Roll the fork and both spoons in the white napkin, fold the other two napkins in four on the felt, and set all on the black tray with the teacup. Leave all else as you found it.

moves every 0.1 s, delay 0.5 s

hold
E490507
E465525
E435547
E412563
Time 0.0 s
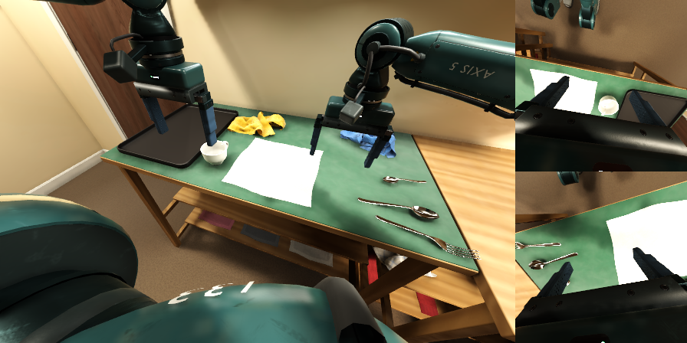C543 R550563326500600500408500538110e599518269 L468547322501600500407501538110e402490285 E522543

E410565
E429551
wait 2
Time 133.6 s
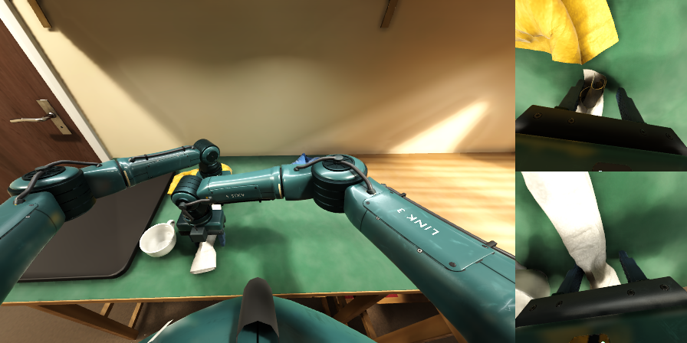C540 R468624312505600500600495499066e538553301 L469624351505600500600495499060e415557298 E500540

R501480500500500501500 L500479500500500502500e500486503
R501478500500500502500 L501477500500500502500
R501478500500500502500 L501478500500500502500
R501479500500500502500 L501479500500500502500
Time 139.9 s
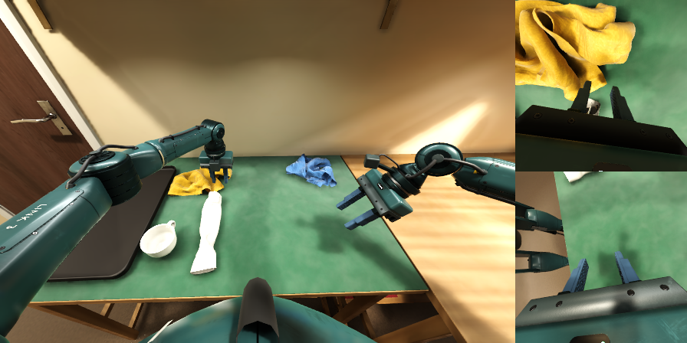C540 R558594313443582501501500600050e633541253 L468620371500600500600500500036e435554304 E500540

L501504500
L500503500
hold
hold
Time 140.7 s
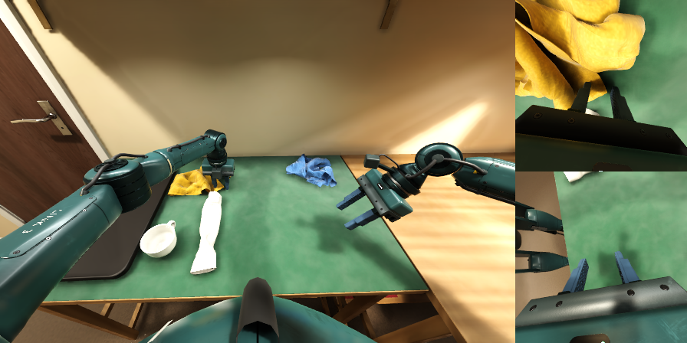C540 R558594313443582501501500600050e633541253 L468627371499600500600501500036e439557304 E500540

hold
L500502499
L500503499
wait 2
L499503499500501500496
L498503499500501500491
L497503498
L498503499500500500494
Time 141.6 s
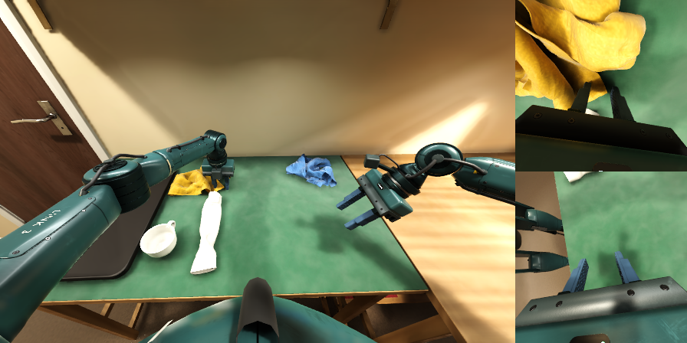C540 R558594313443582501501500600050e633541253 L468627371499600500600501500036e438558304 E500540

L497503499
L498503499499500500496
L498503499
L498503499500500499495
L497503499
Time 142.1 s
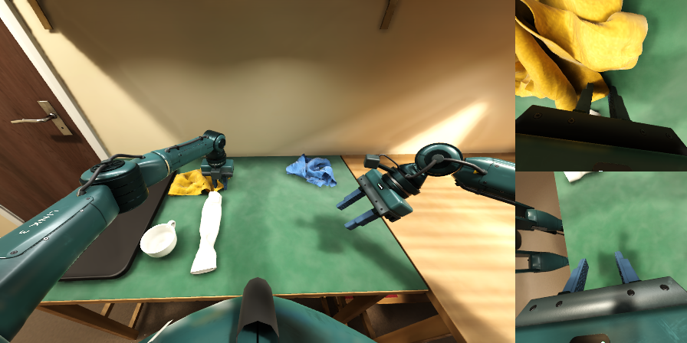C540 R558594313443582501501500600050e633541253 L467627371499600501600501499024e436557304 E500540

L498503499499500500497
L497503499
L498503499500500500497
hold
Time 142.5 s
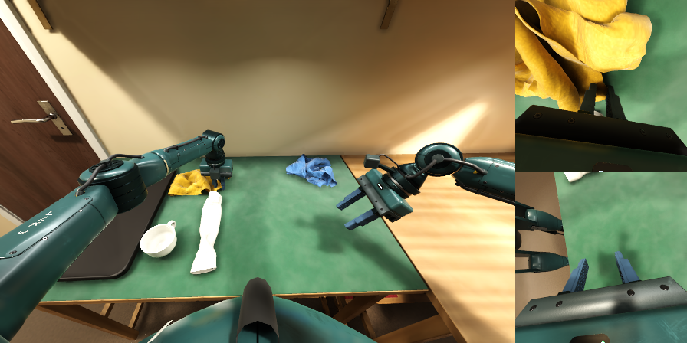C540 R558594313443582501501500600050e633541253 L466627371499600501600501499013e435558304 E500540

L500503499500500500506
hold
L499503500499500500495
hold
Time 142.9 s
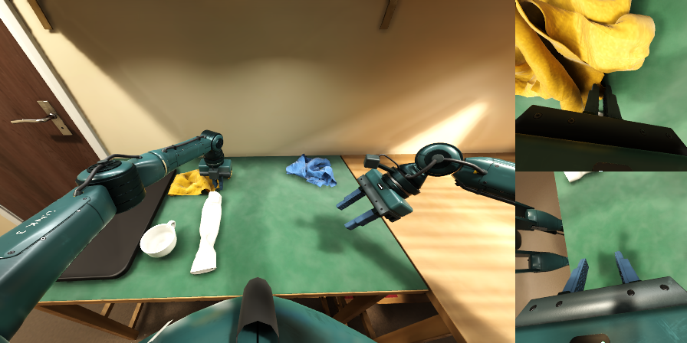C540 R558594313443582501501500600050e633541253 L465627371499600500600501499005e435557303 E500540

hold
hold
hold
hold
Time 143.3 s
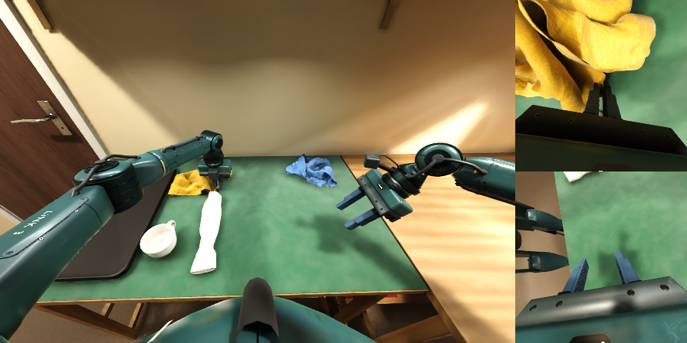C540 R558594313443582501501500600050e633541253 L465627371499600501600501499008e435558304 E500540

L501498500
L501492500500499499500
L501482500500498498500
R500500500 L501473501500498498500e491484503
Re500500501 L503468501500497498500
L503466501500496498500
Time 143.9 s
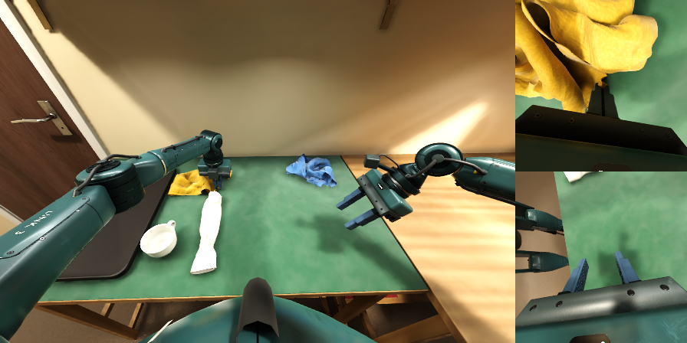C540 R558594313443582501501500600050e633541253 L465627371499600500600501499002e435557304 E500540

L503466501500496498500
L504468500499496497500
L505469500499495496500
L507471500499494496500
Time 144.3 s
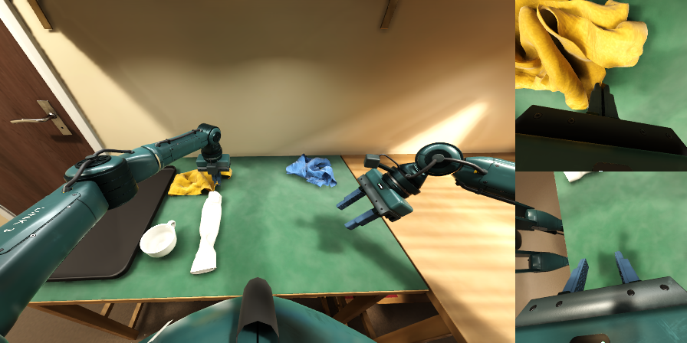C540 R558593313443582500501500600050e633541253 L465617371502600500600498502002e431551304 E500540

L509472499498492496500
L513472498498490494500
L515472497497489493500
L517471496497488492500
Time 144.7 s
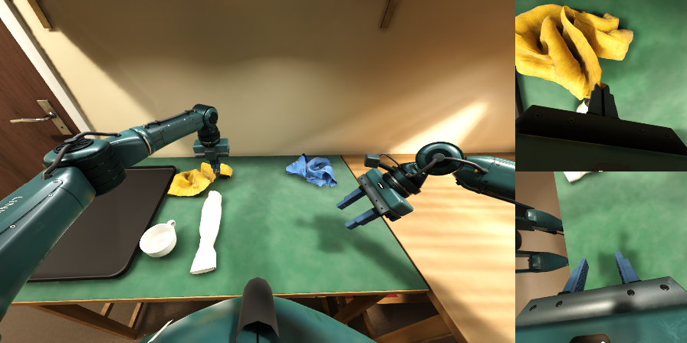C540 R558593313443582501501500600050e633541253 L467603371506600500599494509002e429545304 E500540

L519471496497487492500
L520471496496486492500
L521471496496485491500
L521471495496485491500e499488499
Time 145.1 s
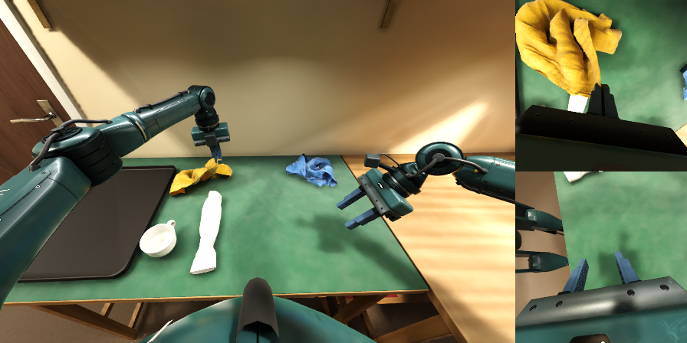C540 R558593313443582501501500600050e633541253 L472590371514599498597487522002e430540305 E500540

L521471495497484492500
L521472494497484493500
L521472494496485493500
L519472494496486494500
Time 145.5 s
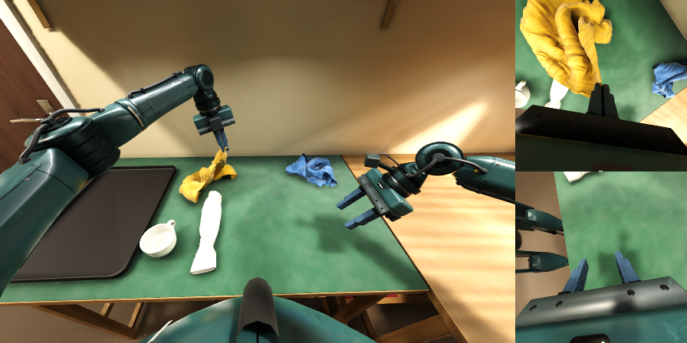C540 R558593313443582501501500600050e633541253 L480577369526596496588478542002e431536305 E500540

L519472492495487494500
L520471491494487495500
L521470489493486495500
L522469486493486495500
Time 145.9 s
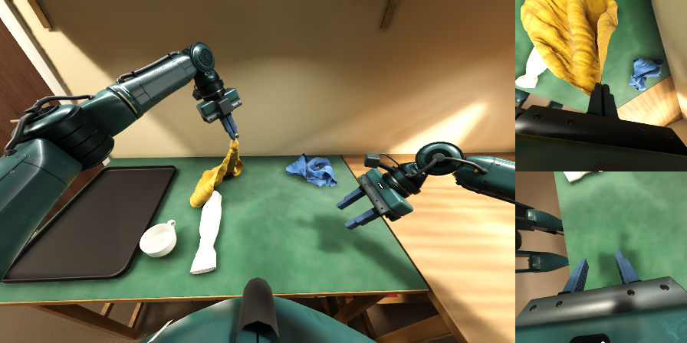C540 R558593313443582501501500600050e633541253 L489564366538592499572471563002e431532305 E500540

L522470484493487495500e504486498
L521470483492487495500e503486497
L519473482492488495500e502489498
L517476482493489495500
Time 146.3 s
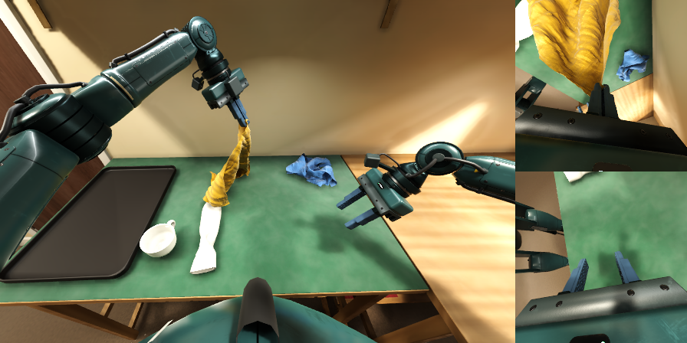C540 R558593313443582501501500600050e633541253 L498551362545589500555472578002e433527304 E500540

L514481482494490495500
L512485482495491496500
L509489481496492497500
L507491480496493498500
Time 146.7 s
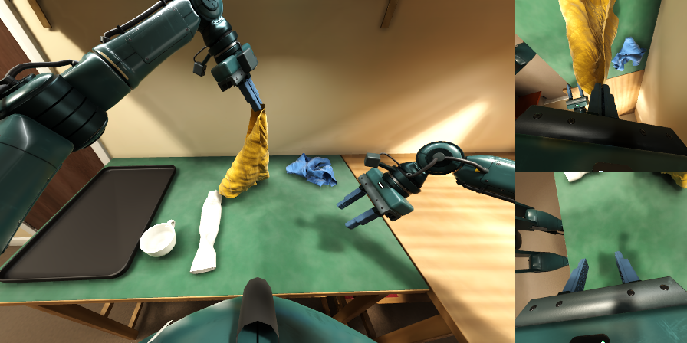C540 R558593313443582501501500600050e633541253 L508536354553585499534480592002e434521303 E500540

L506492478495493498500
L505493476495493498500e489497497
L505494475496494499500e489495496
L505495474496495499500e490496496
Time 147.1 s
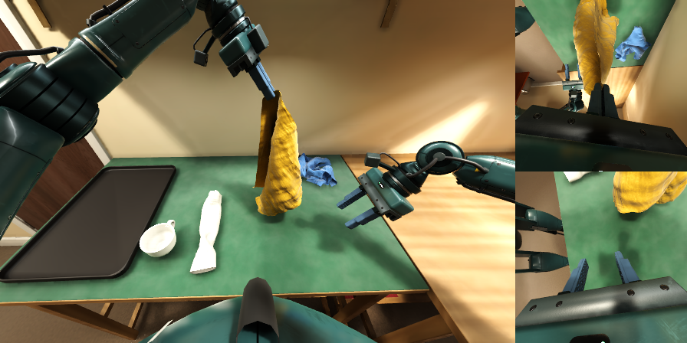C540 R558593313443582501501500600050e633541252 L513529347557582500522485597002e432520302 E500540

L505495475496495498500
L503495477496496498500
L503496480496497499500
L503497483497497499500
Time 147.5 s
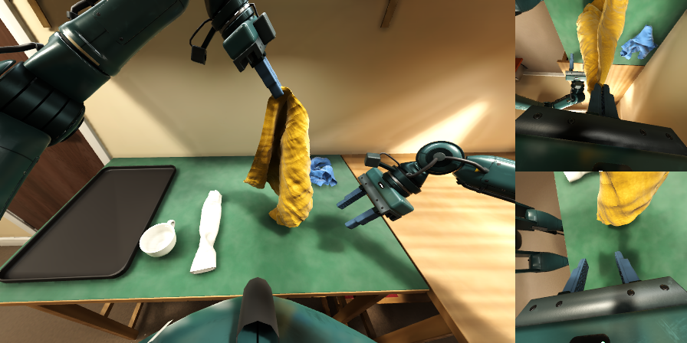C540 R558593313443582501501500600050e633541252 L515526337559581501511491599002e427519301 E500540

L502498488498498499500
L501499493
L500499497499499500500
L500500499
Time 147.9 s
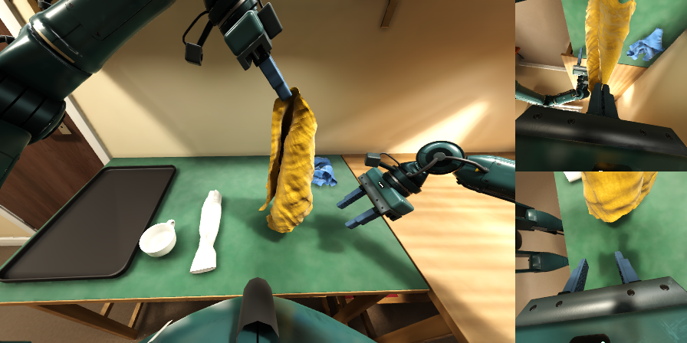C540 R558593313443582501501500600050e633541253 L517524326561579500504497600002e424518300 E500540

hold
hold
hold
hold
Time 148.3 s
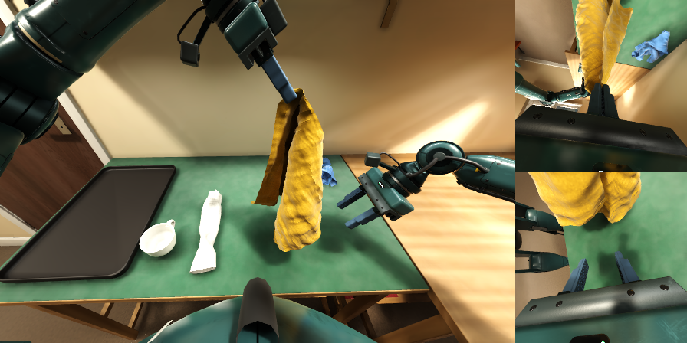C540 R558593313443582501501500600050e633541253 L518523321562579499501500600002e423517300 E500540

hold
hold
hold
hold
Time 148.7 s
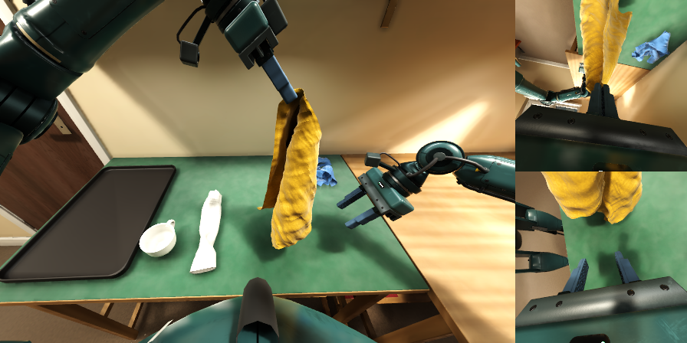C540 R558593313443582501501500600050e633541253 L518523321561579499500500600002e423517300 E500540

hold
hold
hold
hold
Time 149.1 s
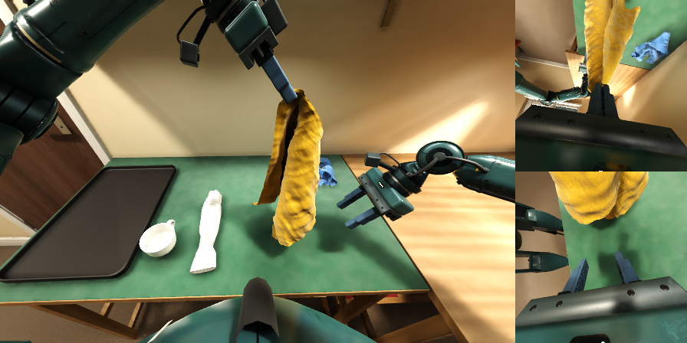C540 R558593313443582501501500600050e633541253 L518523321561579499500500600002e423517300 E500540

hold
hold
hold
hold
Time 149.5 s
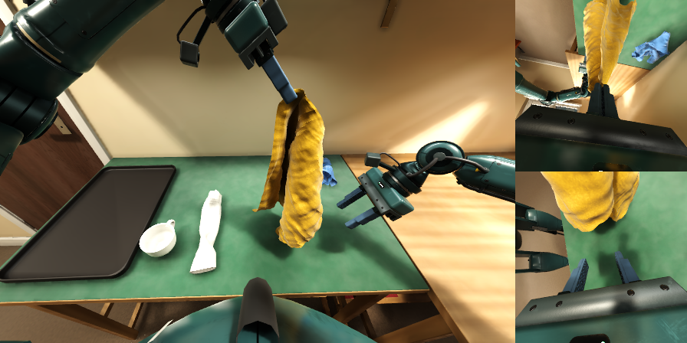C540 R558593313443582501501500600050e633541253 L518523321561579499500500600002e423517300 E500540

hold
hold
hold
hold
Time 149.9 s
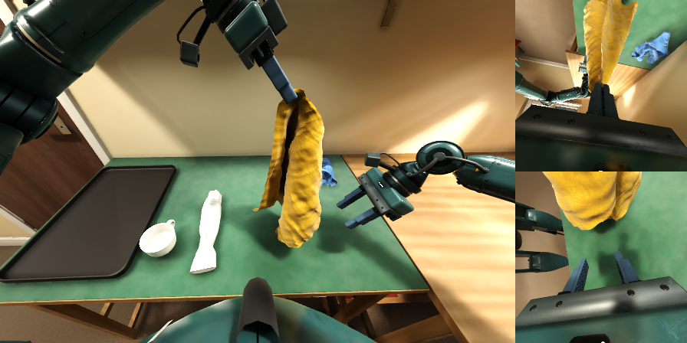C540 R558593313443582501501500600050e633541253 L518523321561579499500500600002e423517300 E500540

hold
hold
hold
hold
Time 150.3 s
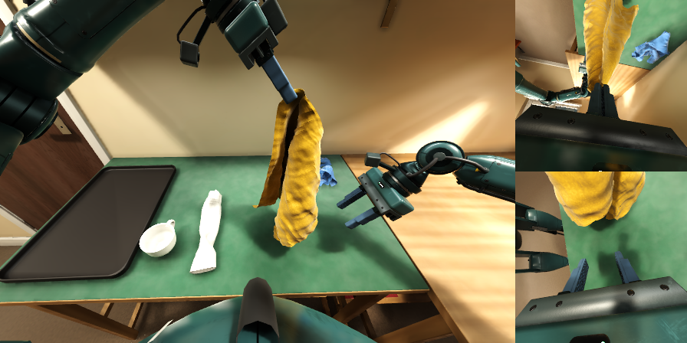C540 R558593313443582501501500600050e633541253 L518523321561579499500500600002e423517300 E500540

hold
hold
hold
hold
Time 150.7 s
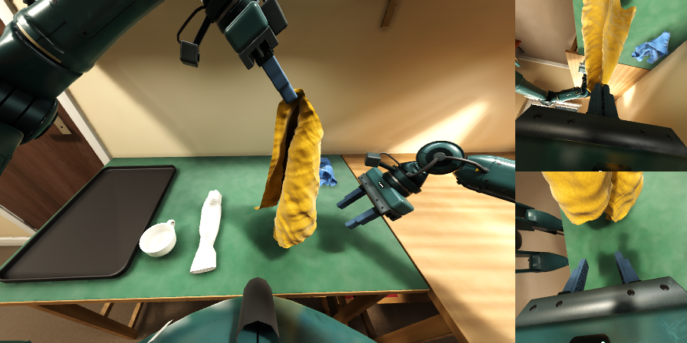C540 R558593313443582501501500600050e633541253 L518523321561579499500500600002e423517300 E500540

hold
hold
hold
hold
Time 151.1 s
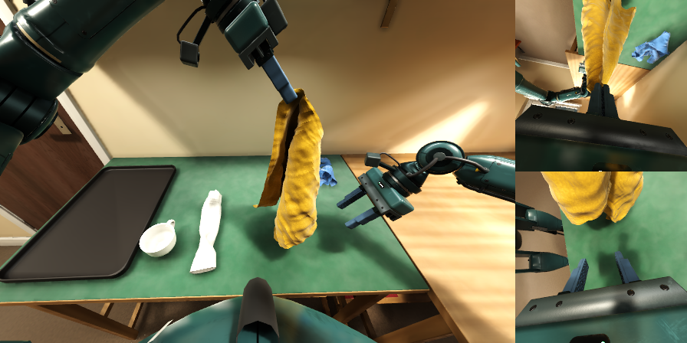C540 R558593313443582501501500600050e633541253 L518523321561579499500500600002e423517300 E500540

hold
hold
hold
hold
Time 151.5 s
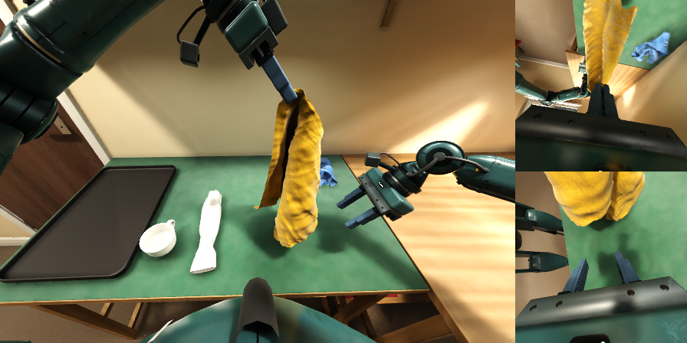C540 R558593313443582501501500600050e633541253 L518523321561579499500500600002e423517300 E500540

hold
hold
hold
R500500501500500502500
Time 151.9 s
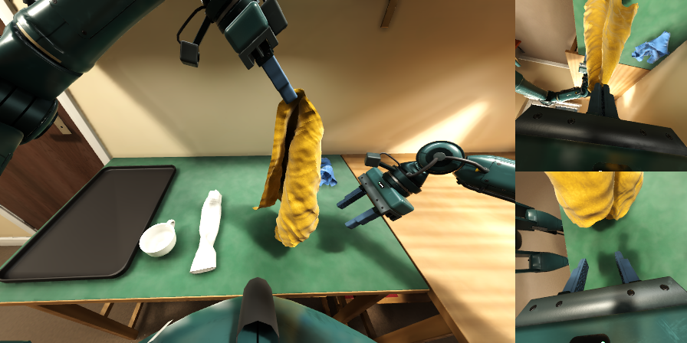C540 R558593313443582501501500600050e633541253 L518523321561579499500500600002e423517300 E500540

R500499502500500504500
R500499503500500506500
R500499504500500509500
R500498505500500512500
R500498506500500513500
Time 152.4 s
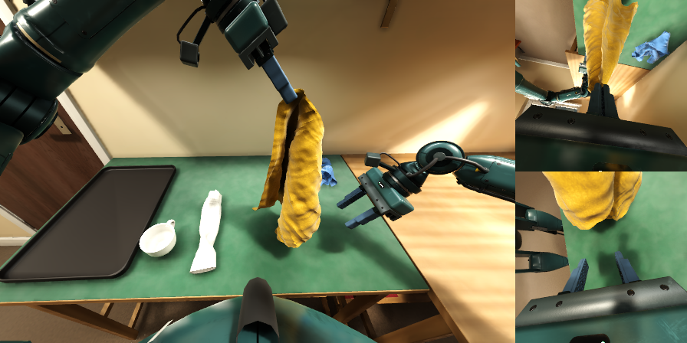C540 R558593313443582501501500600050e633541252 L518523321561579499500500600002e423517300 E500540

R500498507500500515500
R500497508500500517500
R500497508500500517500
R500497508500500517500
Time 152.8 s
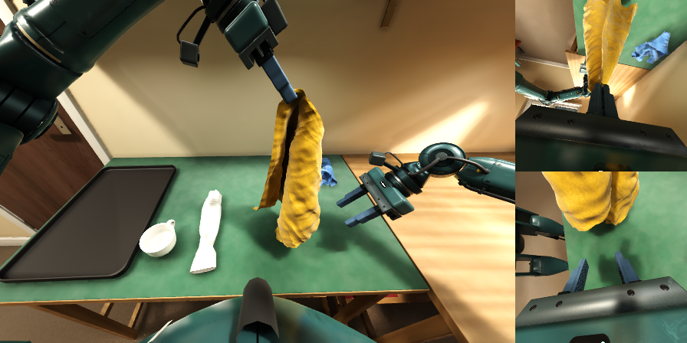C540 R558592315433575500501500600050e634542251 L518523321561579499500500600002e423517300 E500540

R500497509500500518500e497505508
R500497508500500517500e497506507
R500497508500500515500 L500500500
R499498507500500514500
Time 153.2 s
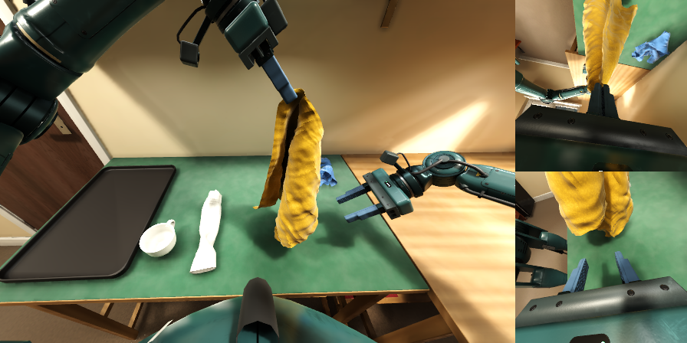C540 R558591318418557500500500600050e633545251 L518523321561579500500500600002e423517300 E500540

R500497506500501513500
R500498504500500510500
R500499503500500507500
R499499502500500505500
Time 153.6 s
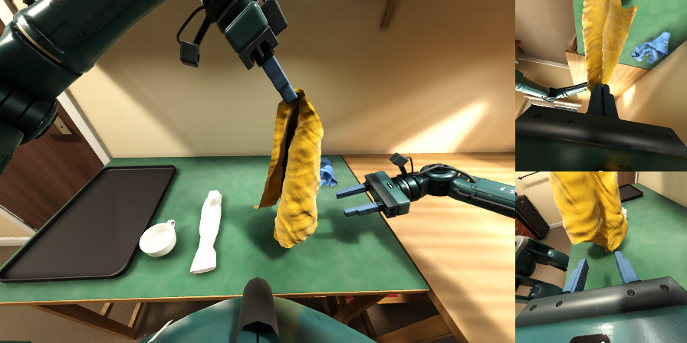C540 R558590322406534500500500600050e632548254 L518523321561579500500500600002e423517300 E500540

hold
R500500501
hold
hold
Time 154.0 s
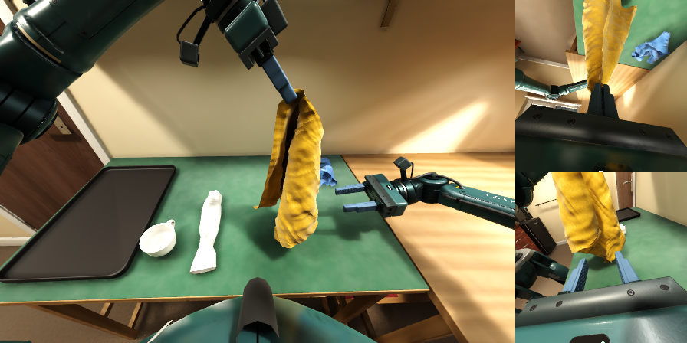C540 R558589324401517501500500600050e631552257 L518523321561579500500500600002e423517300 E500540

hold
L500499500499499500500
L499498500498497501500
L498497500496495502500
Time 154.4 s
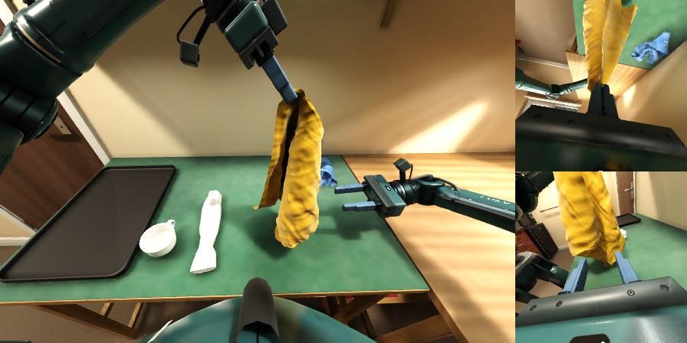C540 R558589325401514500500500600050e630553257 L518523321561579500500500600002e423517300 E500540

L498497500495493502500
L498497500493491502500
L497496500492489502500
L497495500492488502500
L497495500491488502500
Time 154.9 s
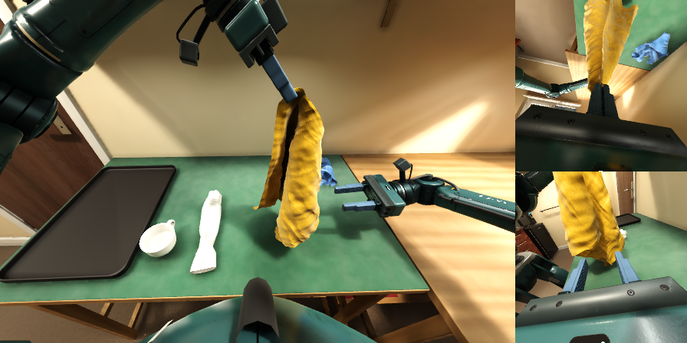C540 R558589325401514500500500600050e630553257 L517522321561579500497502600002e423516299 E500540

L497496500492488502500e499491496
L497497500493488501500
L497497500493488502500
L498498500493488502500
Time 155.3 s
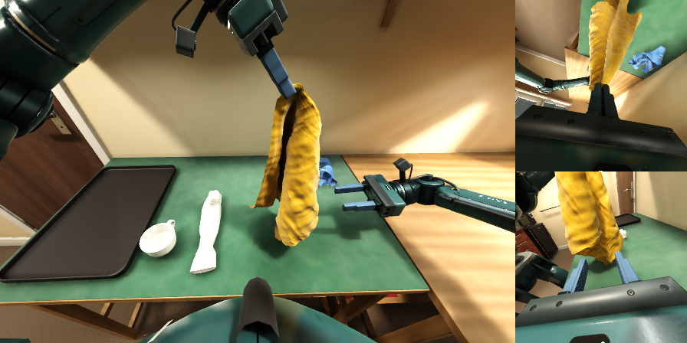C540 R558589325401514501500500600050e630553257 L516521321558581499483513598002e424514299 E500540

L499498500493488503500
L498498500493487503500
L497498500493487503500
L497499500492487503500
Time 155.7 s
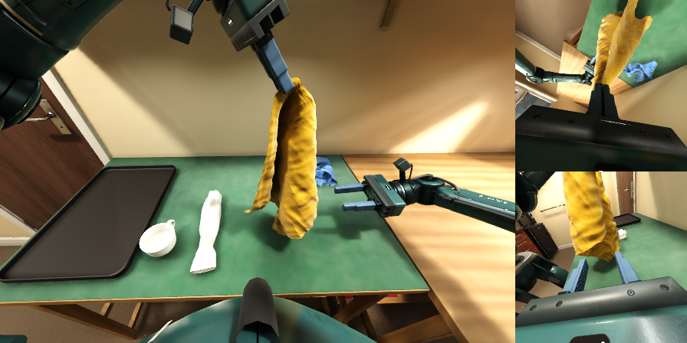C540 R558589325401514501500500600050e630553257 L515519321556583500465524591002e424510297 E500540

L498499500492486503500
L498499500492486502500
L497499500492487502500e500492496
L497500500492487502500
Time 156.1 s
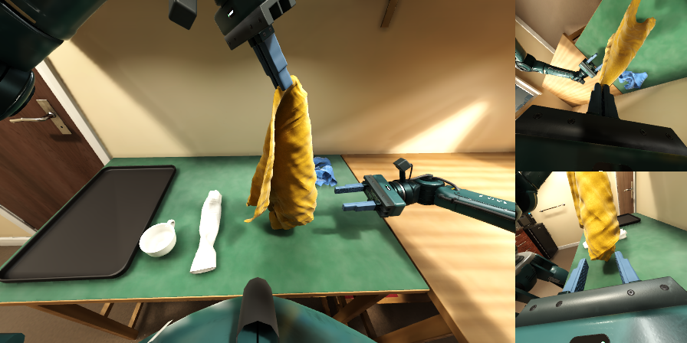C540 R558589325401514501500500600050e630553257 L514518321552586501447531579002e425507296 E500540

L498499500493487501500
L498500500493487501500
L498500500493487500500
L498500500494487500500
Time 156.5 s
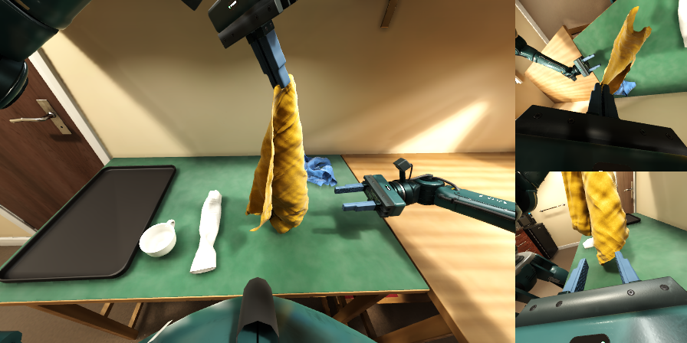C540 R558589325401514501500500600050e630552257 L513518321548588500431538562002e425505295 E500540

L497500500494487500500
L497500500493487500500
L498500500493488499500
L498500500494488499500
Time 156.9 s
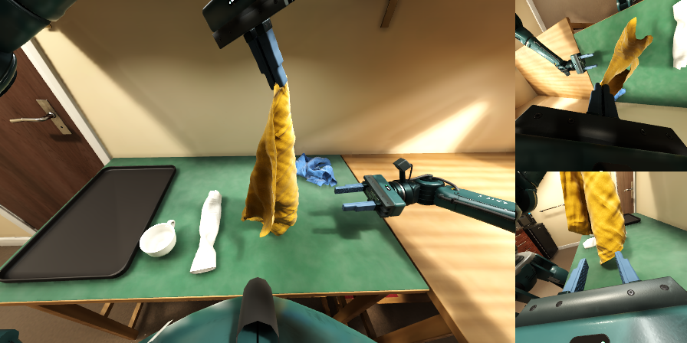C540 R558589325401514501500500600050e630553257 L512518321546589499420542543002e425503294 E500540

L498500500494487500500
L498499500494487500500e497495496
L498500500493487500500
L497500500493487500500
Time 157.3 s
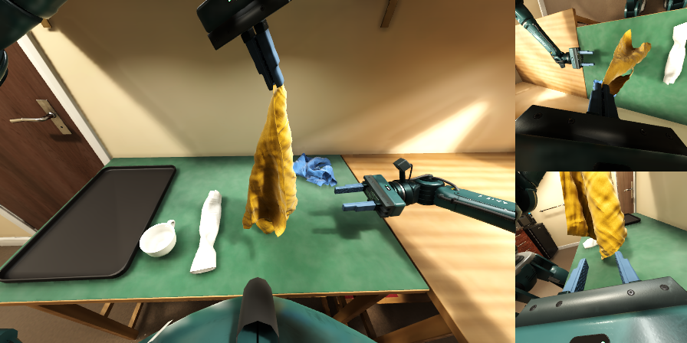C540 R558589325401514501500500600050e630553257 L511518321546589499414546521002e424503294 E500540

L497500500494487500500
L498500500494487500500
L498500500493487500500
L498500500493487500500
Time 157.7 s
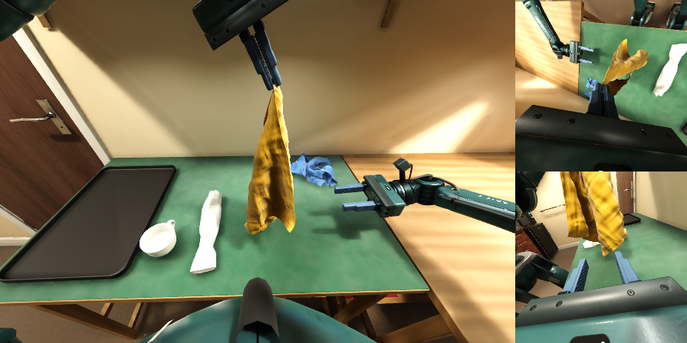C540 R558589325401514501500500600050e630553257 L510518321547588500412547497002e423501292 E500540

L497499500493487500500
L497499500493487500500e497495495
L498500500494488499500
L498500500494488499500
